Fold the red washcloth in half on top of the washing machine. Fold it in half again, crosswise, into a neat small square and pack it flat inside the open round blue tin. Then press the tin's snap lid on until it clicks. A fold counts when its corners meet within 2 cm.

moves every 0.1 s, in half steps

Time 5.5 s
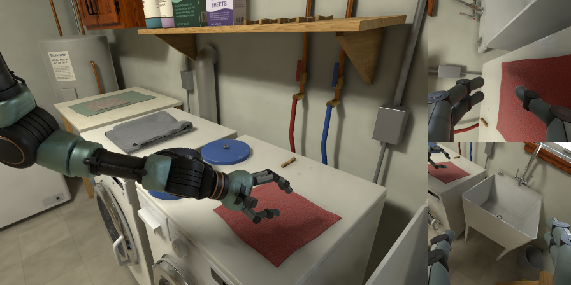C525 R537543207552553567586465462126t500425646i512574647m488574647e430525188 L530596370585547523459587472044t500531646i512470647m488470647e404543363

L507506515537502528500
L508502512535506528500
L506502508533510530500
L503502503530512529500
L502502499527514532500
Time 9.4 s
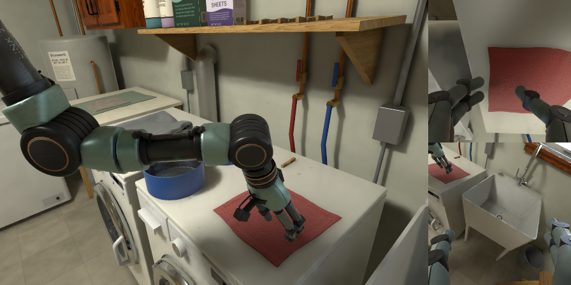C525 R537543207552553567586465462126t500425646i512574647m488574647e430525188 L526601354528594519441501581044t500531646i512470647m488470647e430542351

L497560500
L497564500
L497550500500500500500
L497530500
L497512500
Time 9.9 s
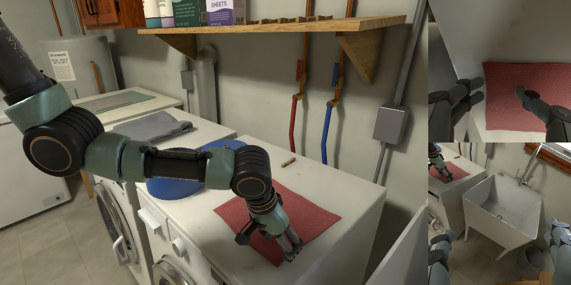C525 R537543207551553567586465462126t500425646i512574647m488574647e430525188 L526614354528594519441501581044t500531646i512470647m488470647e432541349

L496502501
hold
hold
hold
L498502501
L498506501
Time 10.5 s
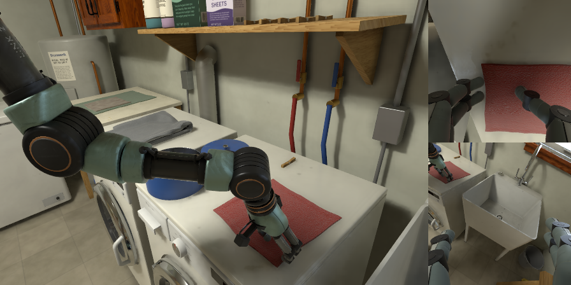C525 R537543207551553567586465462126t500425646i512574647m488574647e430525188 L526615354528594519441501581044t500531646i512470647m488470647e432541349

L498508501
L498510501
L498510501
L498508501
L498510501
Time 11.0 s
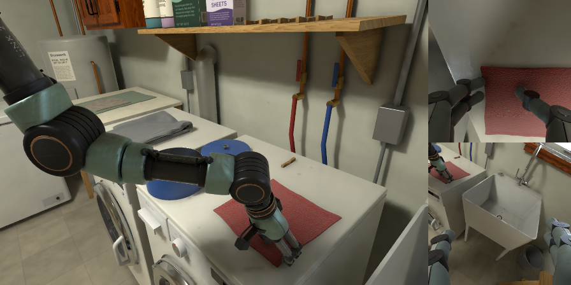C525 R536543207552553567586465462126t500425646i512574647m488574647e430525188 L526617354529594519441502581043t500531646i512471646m488470647e433541349

L498498501
Li500498501
hold
hold
hold
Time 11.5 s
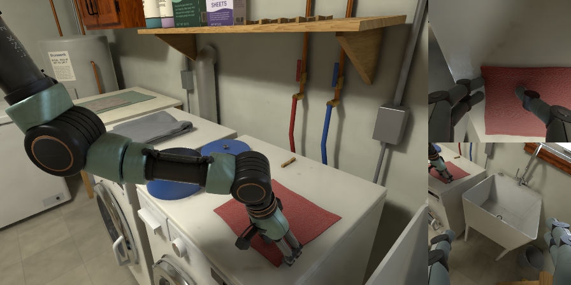C525 R537543207551553567586465462126t500425646i512574647m488574647e430525188 L527617354528594519441501581043t500531646i512470646m488470647e433541349

hold
L497500503t500495500i500504500m500505500
Li500505500
L497502503t500495500m500505500
L500504503t500494500i500505500m500505500
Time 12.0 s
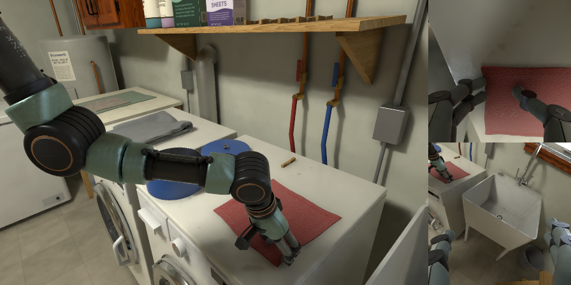C525 R537543207552553567586465462126t500425646i512574647m488574647e430525188 L527617354528594519441502581035t500526646i512473646m488475647e433541349

Lt500494500i500505500m500505500
Lt500494500m500505500
L497504505t500494500i500505500m500505500
L497506505t500494500m500505500
Lt500494500m500505500
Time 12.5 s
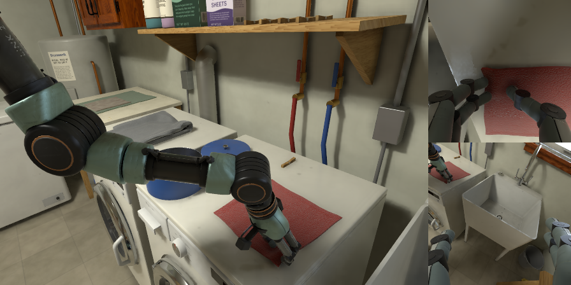C525 R537543207552553567586465462126t500425646i512574647m488574647e430525188 L527617354529594519441502581021t500517646i512476646m488482647e433541349

Lt500494500i500504501m500505500
Lt500494500m500505500
Lt500494500i500500501m500506500
Lt500494500i500499500m500506500
Lt500494500m500506500
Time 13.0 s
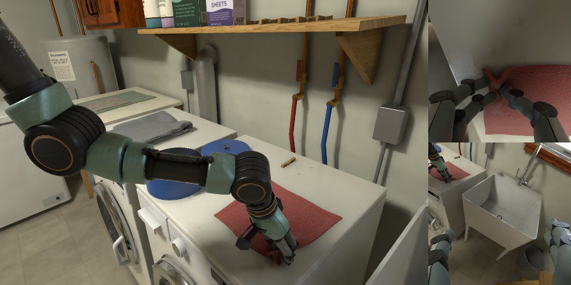C525 R537543207552553567586465462126t500425646i512574647m488574647e430525188 L527617354529594518441502581009t500509646i512476647m488489647e433541349

Lt500494500m500506500
Lt500494499m500506499
Lt500494499m500507499
Lm500508499
Lt500494497i500503500m500506497
Lt500487493i500508498m500512494
Lt500481490i500513497m500516492
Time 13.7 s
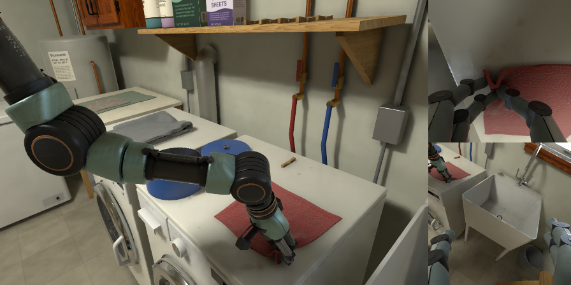C525 R537543207552553567586465462126t500425646i512574647m488574647e430525188 L527617354529594519441502581002t500504646i512478645m488491648e433541349

Lt500482490i500513497m500517492
hold
L497504503
hold
hold
hold
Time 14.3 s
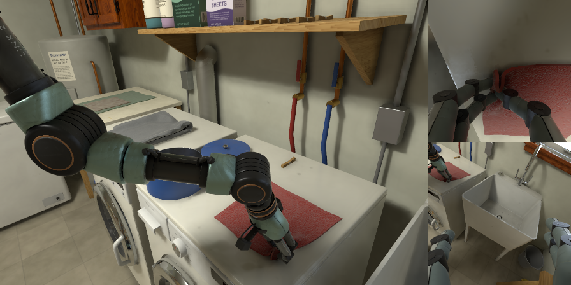C525 R537543207552553567586465462126t500425646i512574647m488574647e430525188 L527617354529594519441502581000t500502645i512483644m488491648e433541349

L495486507
L491470511501504502500
L484452519502508499500t500487493i500503499m500516493
L478440527500510500500t500491496i500499500m500512495
L473440533501510502500t500492497
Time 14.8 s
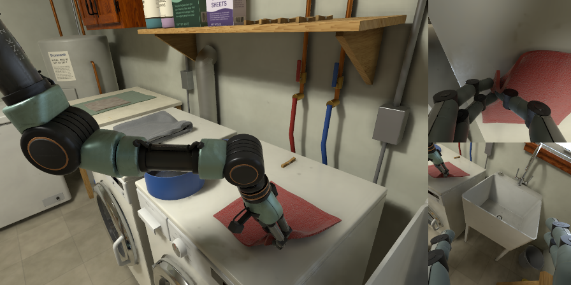C525 R537543207551553567586465462126t500425646i512574647m488574647e430525188 L524608358529594518445501584000t500502645i512483645m488491648e428542354

L470442539501508502500t500490495i500501500m500513495
L468444540500508500500t500489494i500503499m500514494
L468450543500510500500t500487493i500504499m500516493
L468472543501510502500t500486492i500505498m500517492
L468492543501508502500t500488493i500504499m500516493
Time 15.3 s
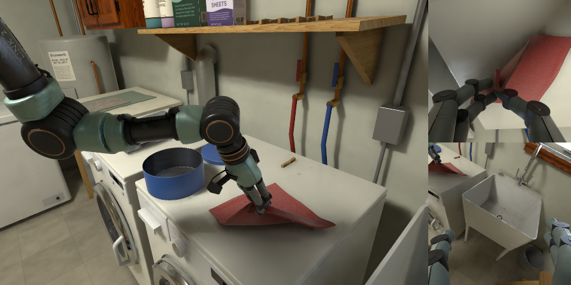C525 R537543207551553567586465462126t500425646i512574647m488574647e430525188 L516595369530594516453500588000t500501645i512483645m488490648e418542368

L473504533500506500500t500489494i500502499m500515494
L483506523500504500500t500493497i500499501m500511496
L491504511
hold
hold
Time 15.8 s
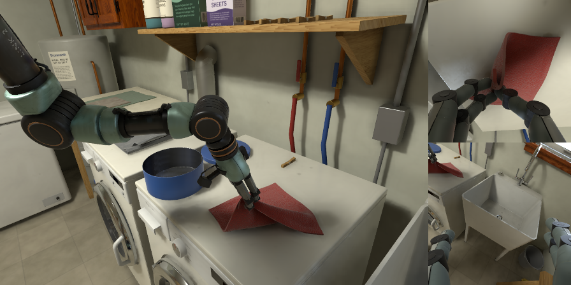C525 R537543207551553567586465462126t500425646i512574647m488574647e430525188 L512596374530594516456499590000t500502645i512481645m488490649e415540375

hold
Lm500512495
hold
L497498503
L491506508
L482516513
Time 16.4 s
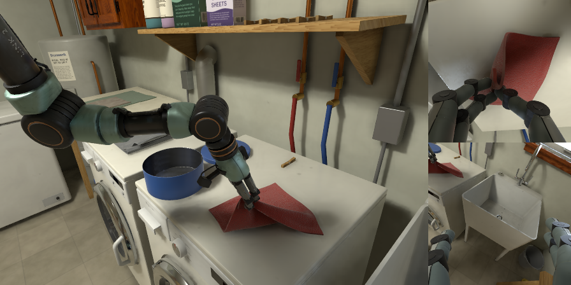C525 R537543207551553567586465462126t500425646i512574647m488574647e430525188 L511597374530594516456499590000t500502645i512481646m488490649e414540375

L471526522499498498500
L465530527
L465530527500498500500
L471526522500498500500
L477520517500498500500
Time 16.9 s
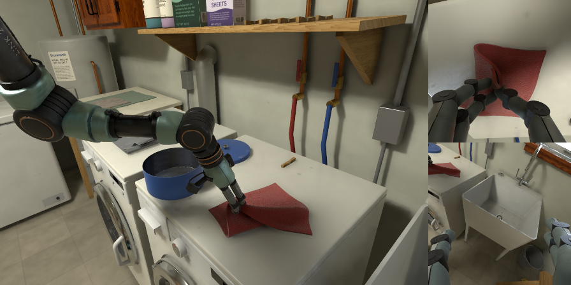C525 R537543207552553567586465462126t500425646i512574647m488574647e430525188 L503605381530594516454500589000t500502645i512481646m488490649e407538380

L483514511
L492506506
hold
L497498500
L497498500
hold
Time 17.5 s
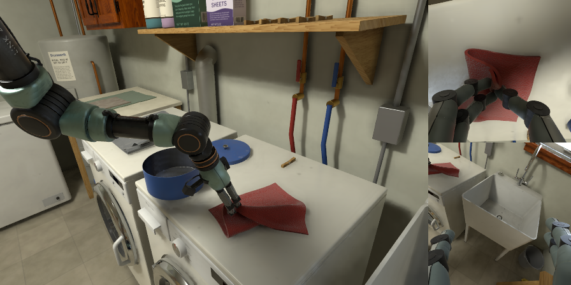C525 R537543207551553567586465462126t500425646i512574647m488574647e430525188 L501607383530594516454500589000t500502645i512481646m488490649e406537382

hold
hold
L499498498
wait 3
L491504505
L482512510
L473522518
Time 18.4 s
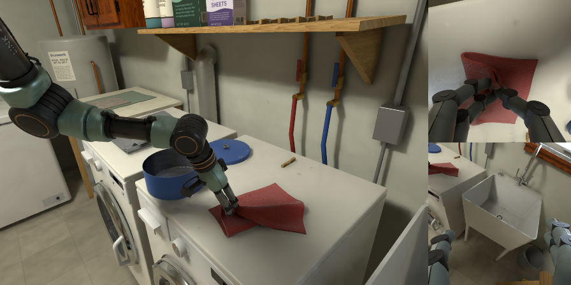C525 R537543207551553567586465462126t500425646i512574647m488574647e430525188 L499609384530594516454500589000t500502645i512481646m488490649e404537382

L467526523499502498500
L472522519
L481514511
hold
hold
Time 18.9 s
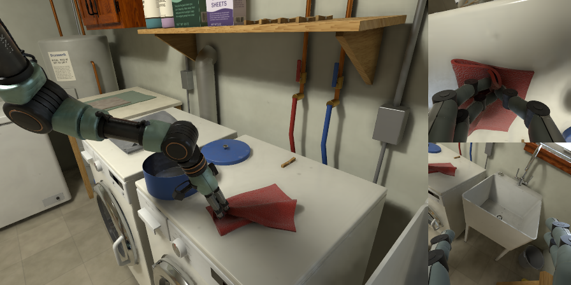C525 R537543207552553567586465462126t500425646i512574647m488574647e430525188 L494613387531594515455501589000t500502645i512481646m488490649e400535385

hold
hold
hold
Lt500501499i500499500m500505497
Lt500516500i500494500m500492498
Lt500525500i500491501m500483498
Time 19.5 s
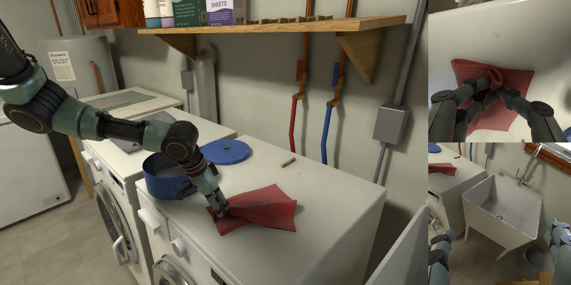C525 R537543207552553567586465462126t500425646i512574647m488574647e430525188 L494613387531594515454501589008t500509645i512479646m488488647e400535385

Lt500526500m500481499
Lt500516500
Lm500494500
Lt500501500
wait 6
L498496501
L498486501
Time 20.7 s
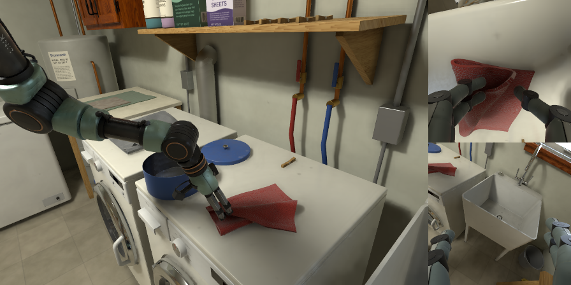C525 R537543207551553567586465462126t500425646i512574647m488574647e430525188 L494613387531594515454501589039t500529645i512473646m488472647e400535385

L497474500
L497458500
L503448500501502502500
L525452495501506502500
L551462488500512500500
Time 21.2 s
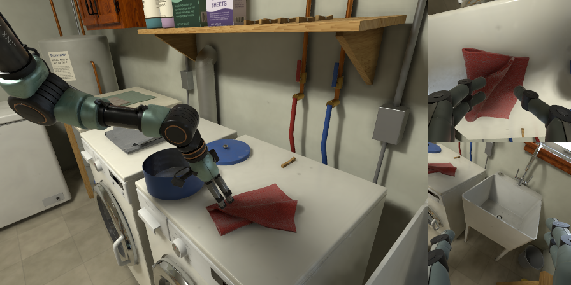C525 R536543207552553567586465462126t500425646i512574647m488574647e430525188 L497603387531594515456500590039t500529645i512473646m488472647e401532390

L571480484500518500500
L580498479500520500500
L586504477499520498500
L586504477499522498500
L582502480500522500500
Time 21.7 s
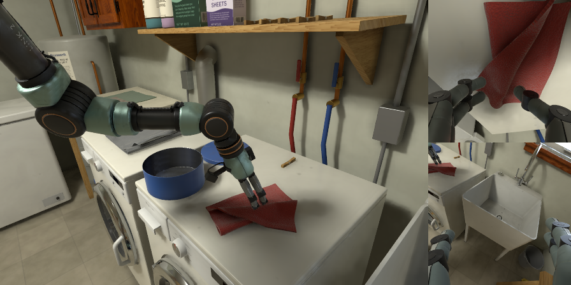C525 R537543207551553567586465462126t500425646i512574647m488574647e430525188 L519602381533594508474501596039t500529645i512473646m488472647e420537380

L582502480500520500500
L574502482499518498500
L565502484499516498500
L548500488500512500500
L530498492502508499500
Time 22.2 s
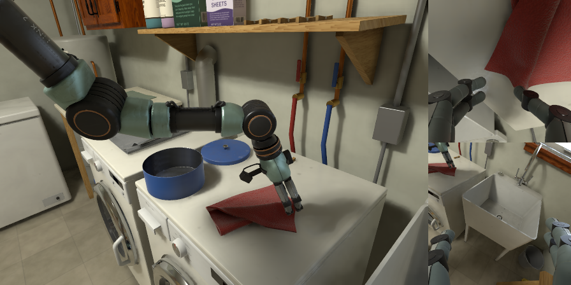C525 R537543207552553567586465462126t500425646i512574647m488574647e430525188 L538603376534594502490501599039t500529645i512473646m488472647e440535371

L515498495
hold
hold
hold
hold
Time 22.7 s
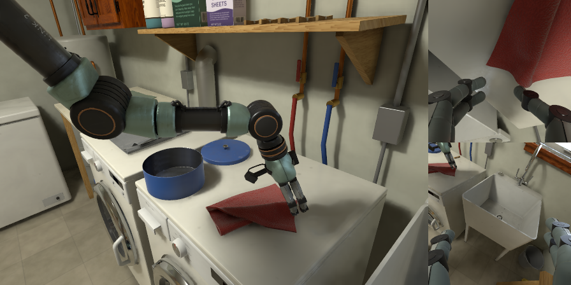C525 R537543207552553567586465462126t500425646i512574647m488574647e430525188 L541603376534594502492501600039t500529645i512473646m488472647e442534370

hold
hold
L497498503
hold
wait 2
L497514500
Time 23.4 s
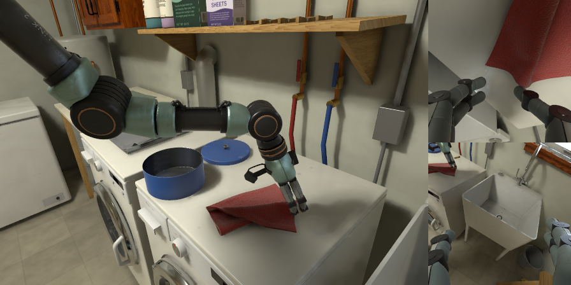C525 R537543207551553567586465462126t500425646i512574647m488574647e430525188 L540603376534594502491501600039t500529645i512473646m488472647e442534370

L497530497
L497542497
L499544498
L497534500
L497520500
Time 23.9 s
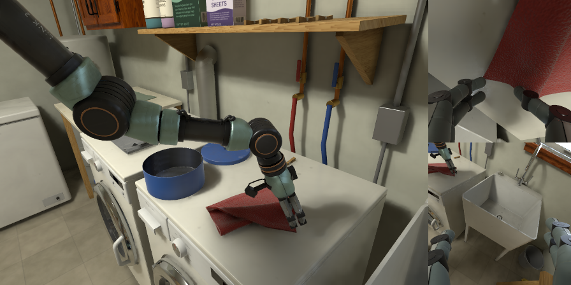C525 R537543207551553567586465462126t500425646i512574647m488574647e430525188 L540613376534594502491501600039t500529645i512473646m488472647e445533367

L497508500
hold
hold
hold
L498502501
L498506501
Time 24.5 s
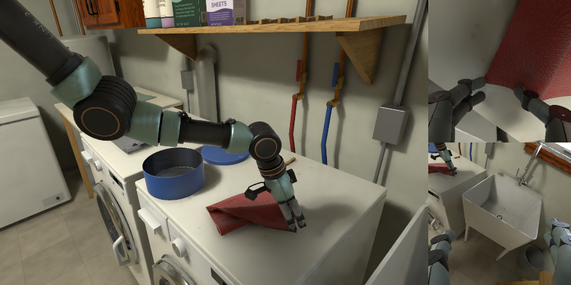C525 R537543207551553567586465462126t500425646i512574647m488574647e430525188 L540615376534594502491501600039t500529645i512473646m488472647e445533367

L497506500
L497506500
L497506500
L497506500
L497508500i500499500
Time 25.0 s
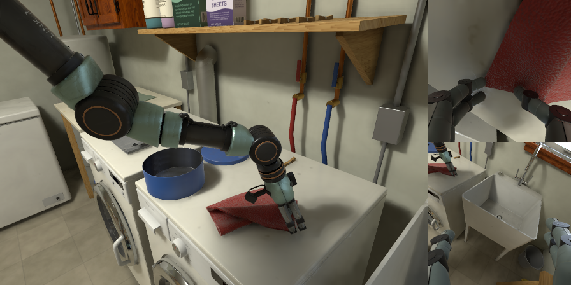C525 R537543207552553567586465462126t500425646i512574647m488574647e430525188 L540617376535594502491501600039t500529645i512473646m488472647e446533366

L496510501
L497498503i500498501
hold
Li500498501
hold
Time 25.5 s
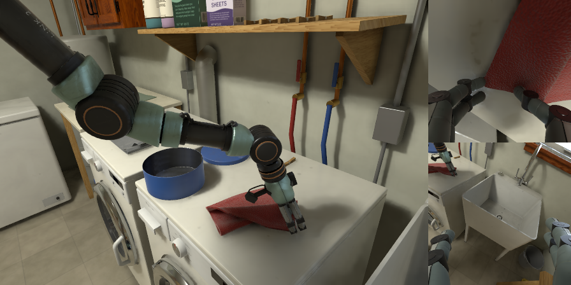C525 R537543207551553567586465462126t500425646i512574647m488574647e430525188 L541617376534594502492501600040t500529645i512472646m488472647e446533366

hold
Li500499501
hold
Lt500495500i500505500m500505500
L497502500
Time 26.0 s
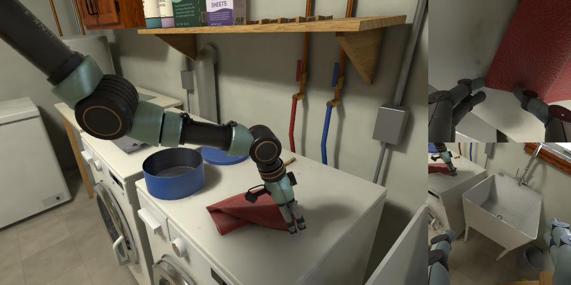C525 R537543207552553567586465462126t500425646i512574647m488574647e430525188 L540617376534594502491501600036t500527645i512473647m488474647e446533366

L498504501t500495500i500505500m500505500
Lt500495500i500505500m500505500
Lt500495500i500505500m500505500
Lt500495500i500505500m500505500
L498504504t500495500i500505500m500505500
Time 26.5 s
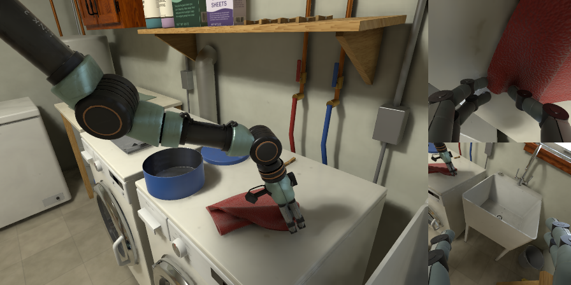C525 R537543207552553567586465462126t500425646i512574647m488574647e430525188 L541617375534594502491501600024t500519645i512476647m488481647e447533366

Lt500495500i500505500m500505500
Lt500495500i500505500m500505500
L497506503t500495500i500499500m500505500
Lt500495500i500499500m500505500
L495504504t500495500m500505500
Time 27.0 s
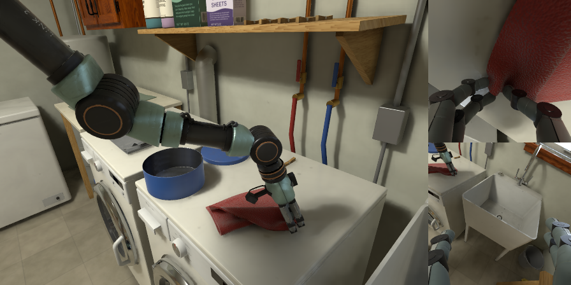C525 R537543207552553567586465462126t500425646i512574647m488574647e430525188 L541617375535594502491501600012t500512645i512477646m488488647e447532366

Lt500495500m500505500
L497504503t500495500m500505500
L497506503t500495500i500499501m500505500
Lt500495500m500505500
L497504503t500495500i500499501m500506500
Lt500494499m500507499
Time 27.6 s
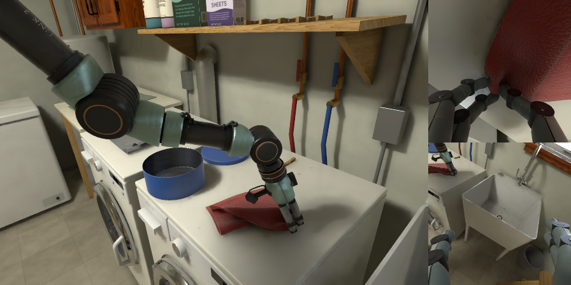C525 R536543207552553567586465462126t500425646i512574647m488574647e430525188 L541617375535594502491501600005t500507646i512477646m488492648e447532366

L497506503t500495497i500502500m500506497
Lt500488494i500507499m500511495
Lt500483490i500512497m500515492
L497504503t500482490i500513497m500516492
Lt500484492
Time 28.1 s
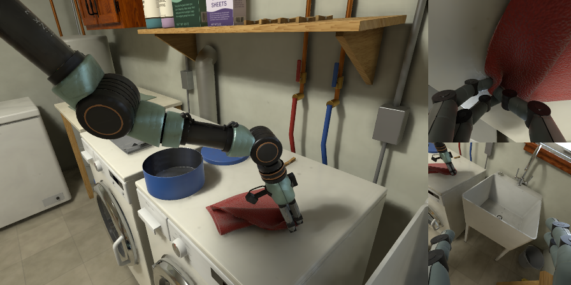C525 R537543207552553567586465462126t500425646i512574647m488574647e430525188 L541617375534594502491501600000t500499643i512483644m488500645e447532366

L497502503t500489494m500511495
hold
Lm500508496
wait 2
L497486505500500497500
L495472510500498494500
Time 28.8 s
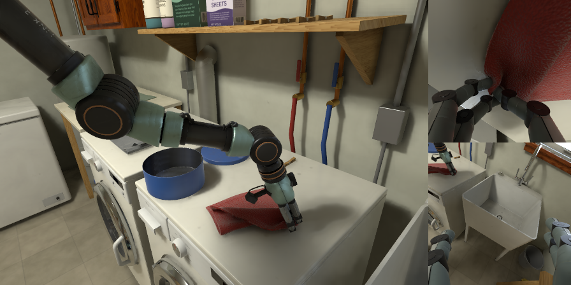C525 R537543207551553567586465462126t500425646i512574647m488574647e430525188 L541617376534594502491501600000t500499643i512482644m488501645e446533366

L493456519502496490500t500492496i500505499m500507497
L488444529502494487500t500496498i500502500m500503499
L483442536502494487500i500501500
L481450542501494489500t500495498i500503500m500504498
L484464546501496489500t500493497i500505499m500506497
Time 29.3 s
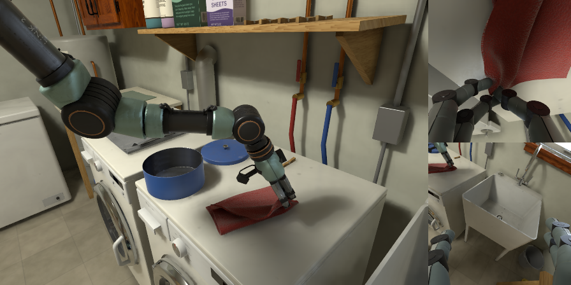C525 R536543207551553567586465462126t500425646i512574647m488574647e430525188 L538603384544590506486500599000t500499643i512482645m488500645e434535376

L486476546502496490500t500494498i500503500m500505498
L487486537502496493500t500497499i500502500m500503499
L490492525500498494500t500496498
L495494512m500505498
Li500503499
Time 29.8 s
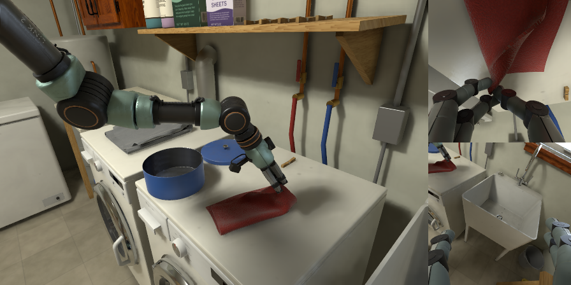C525 R537543207551553567586465462126t500425646i512574647m488574647e430525188 L535600393549587508484500599000t500499644i512482646m488499646e428534383

hold
hold
hold
L499506511500502500500
L500516524502506499500
L500524540500510497500
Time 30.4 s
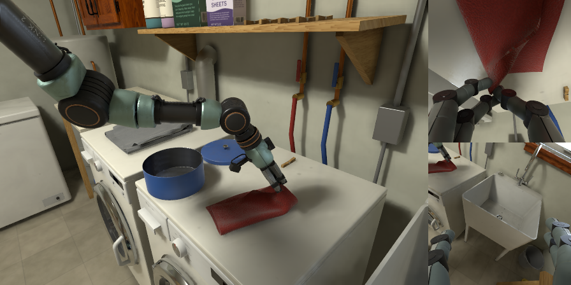C525 R537543207551553567586465462126t500425646i512574647m488574647e430525188 L536601395549587507486500599000t500499644i512482646m488500646e429533384

L500530550500512497500
L503532556500514497500
L503532553500514497500
L502530548500514497500t500495498i500504499
L501526541500512497500t500496498i500503499
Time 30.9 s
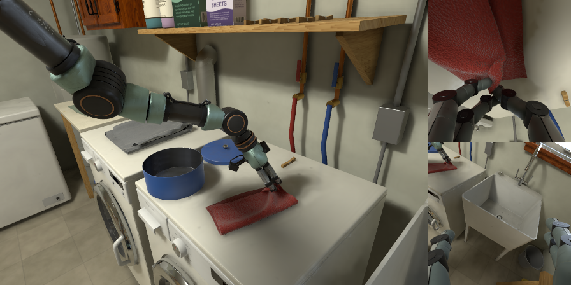C525 R537543207552553567586465462126t500425646i512574647m488574647e430525188 L537611409552585500499500600000t500499644i512481646m488500646e436529387

L499518530502508499500
L498510520502506499500
L498504510
hold
hold
hold
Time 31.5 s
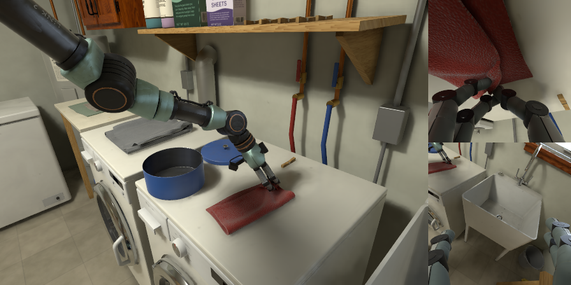C525 R537543207551553567586465462126t500425646i512574647m488574647e430525188 L537614414553585498503500600000t500499644i512481646m488500646e442526386

hold
hold
L497496497
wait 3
Lt500499499i500502500m500501499
Lt500513501i500497500m500489501
